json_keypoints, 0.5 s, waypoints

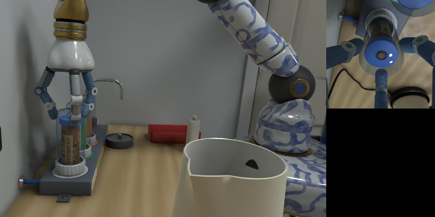R 604 92 159, 0 0 -100, -98 18 0, 48, tips 0 -31 146, 29 17 146, -27 17 146. Camera 513 642 307, -17 -96 -22, -98 16 8
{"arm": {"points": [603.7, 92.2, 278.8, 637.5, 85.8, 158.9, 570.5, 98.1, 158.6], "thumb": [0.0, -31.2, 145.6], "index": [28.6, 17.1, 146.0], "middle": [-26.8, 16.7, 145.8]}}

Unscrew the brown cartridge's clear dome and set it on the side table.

{"arm": {"points": [602.2, 91.8, 284.3, 639.0, 83.7, 164.6, 567.0, 98.4, 164.0], "thumb": [0.0, -34.6, 145.8], "index": [30.4, 17.5, 146.5], "middle": [-28.6, 17.5, 146.3]}}
